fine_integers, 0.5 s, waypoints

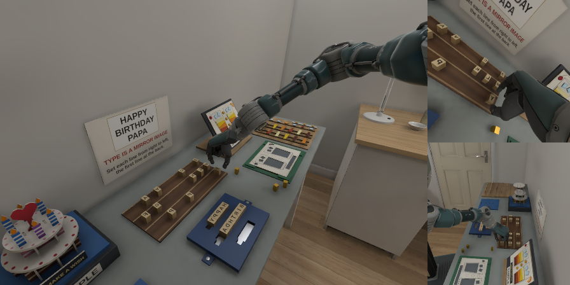R 494 -326 854, 0 1 -100, 97 -25 0, 21, tips 15 21 124, 15 72 125, 7 43 74, -10 41 66, -21 40 59. Base. Camera 344 265 1284, 24 -84 -49, -96 -28 1
49376,-32597,85400,-24827,-19132,-81,2091,1492,2148,12438,1540,7159,12541,655,4318,7378,-979,4053,6565,-2107,3955,5922,0,0,0

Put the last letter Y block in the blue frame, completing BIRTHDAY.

49642,-32355,83068,-24720,-19374,36,1061,1503,2781,12356,1550,6563,12456,653,4325,7397,-981,4053,6564,-2082,3957,5937,-2,0,1
